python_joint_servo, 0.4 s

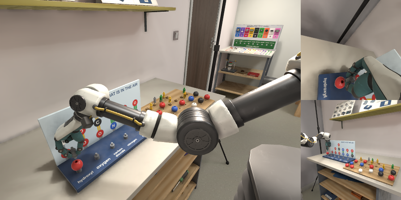R joints 50 -12 58 8 -73 -26, 667 -67 112, 0 0 -100, 85 53 0, 11, tips 15 33 123, 23 58 125, 7 60 125, -10 43 56, -22 41 51. Torso joints 402. Base. Camera 280 228 520, 29 -84 -46, -95 -32 -2
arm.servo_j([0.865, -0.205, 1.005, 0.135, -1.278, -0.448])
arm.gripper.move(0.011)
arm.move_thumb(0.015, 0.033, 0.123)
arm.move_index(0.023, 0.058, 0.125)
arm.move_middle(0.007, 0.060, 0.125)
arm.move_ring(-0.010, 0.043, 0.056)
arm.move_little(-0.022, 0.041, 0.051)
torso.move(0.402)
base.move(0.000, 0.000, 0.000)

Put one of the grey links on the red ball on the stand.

arm.servo_j([0.854, -0.211, 0.994, 0.129, -1.257, -0.450])
arm.gripper.move(0.000)
arm.move_thumb(0.015, 0.045, 0.120)
arm.move_index(0.023, 0.054, 0.124)
arm.move_middle(0.006, 0.053, 0.122)
arm.move_little(-0.021, 0.041, 0.051)
